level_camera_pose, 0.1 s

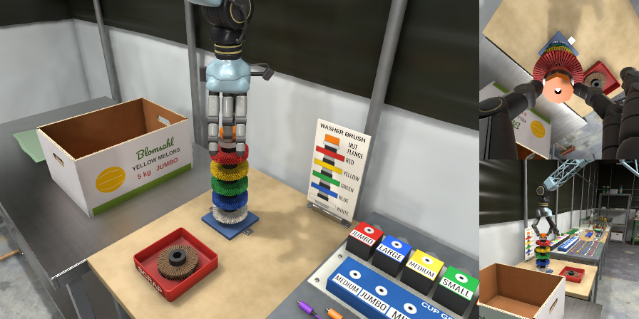R -24 367 760, 0 100 0, -3 0 -100, 44, tips 0 -36 175, 30 98 175, 0 31 178, -30 98 175. Camera 664, 0 51 86, 100 0 0
R494592440500600500497500400044t500500500i500500500m500500500r500500500

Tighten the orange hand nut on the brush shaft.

R494587440500600500498500400052t500495500i500509495m500507499r500509495
